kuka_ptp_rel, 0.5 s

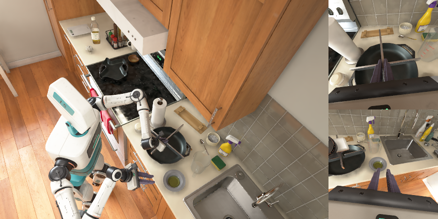R joints 90 54 -68 129 -116 76 54, 514 -136 228, 71 28 -64, 37 -93 0, 23. L joints 114 13 -116 92 -102 100 129, 554 187 140, 40 60 -69, 83 -55 0, 7. Torso joints 388. Base. Camera 524 -616 1473, -1 62 -78, 98 16 11

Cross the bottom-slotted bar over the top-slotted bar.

R: PTP_REL {A1 -0.01, A2 0.11, A3 0.05, A4 0.01, A5 0.07, A6 -0.06, A7 -0.07}
L: PTP_REL {A1 -0.99, A2 -1.19, A3 -0.65, A4 -0.46, A5 0.09, A6 -0.29, A7 1.64}
L: GRIP(0.0)
